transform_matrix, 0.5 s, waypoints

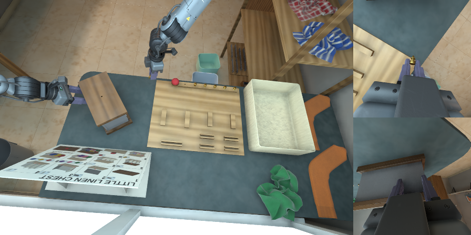R 138 -147 98, -8 61 -79, -99 -13 1, 50. L 145 187 108, -2 -18 -98, -100 10 0, 14. Base. Camera 637 55 796, -32 21 -92, 39 92 7
right matrix: 0.098 -0.992 -0.084 0.138 -0.784 -0.129 0.607 -0.147 -0.613 0.007 -0.790 0.098; gripper: 0.050
left matrix: -0.096 -0.995 -0.017 0.145 -0.979 0.097 -0.179 0.187 0.180 -0.001 -0.984 0.108; gripper: 0.014
base: 0.000 0.000 0.000

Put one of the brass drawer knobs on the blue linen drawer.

right matrix: 0.107 -0.991 -0.081 0.138 -0.783 -0.134 0.607 -0.147 -0.612 -0.001 -0.791 0.098
left matrix: 0.063 -0.996 0.060 0.117 -0.739 -0.087 -0.668 0.077 0.670 -0.002 -0.742 0.106; gripper: 0.000
